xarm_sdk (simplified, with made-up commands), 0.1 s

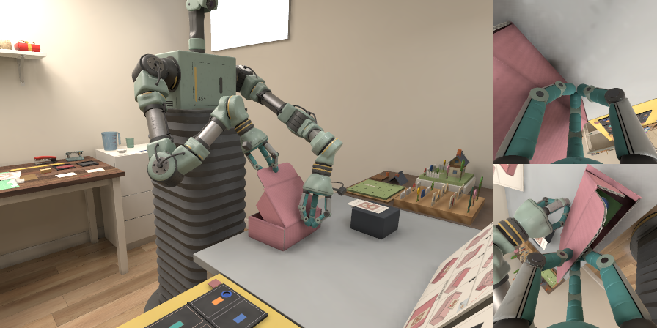R 440 -15 1005, 46 33 -82, -88 5 -47, 0, tips 0 -11 145, 5 1 145, -4 3 146. L 583 2 863, 2 -31 -95, 100 6 0, 4, tips 0 13 145, 10 -2 144, -6 -3 145. Base. Camera 1034 -722 1236, -69 69 -22, 70 71 1
right.set_servo_cartesian([440.2, -15.2, 1004.6, -150.2, 18.3, -83.3])
right.set_gripper_position(0)
right.move_thumb(0.0, -11.2, 144.8)
right.move_index(5.5, 1.1, 145.3)
right.move_middle(-4.2, 2.5, 145.8)
left.set_servo_cartesian([583.2, 1.6, 862.7, -179.8, 18.1, 93.4])
left.set_gripper_position(22)
left.move_thumb(0.0, 12.5, 145.0)
left.move_index(10.3, -1.8, 144.2)
left.move_middle(-6.2, -2.5, 144.5)
base.move(0.0, 0.0, 0.0)

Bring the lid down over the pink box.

right.set_servo_cartesian([427.0, -15.9, 989.5, -147.2, 18.2, -82.4])
right.set_gripper_position(171)
right.move_thumb(0.0, 10.9, 130.3)
right.move_index(-23.4, -13.8, 119.5)
right.move_middle(25.3, -14.8, 118.1)
left.set_servo_cartesian([579.4, 2.3, 860.1, -179.8, 18.1, 93.9])
left.set_gripper_position(0)
left.move_thumb(0.0, -3.5, 136.0)
left.move_index(-9.8, 8.2, 130.2)
left.move_middle(13.8, 8.5, 129.5)
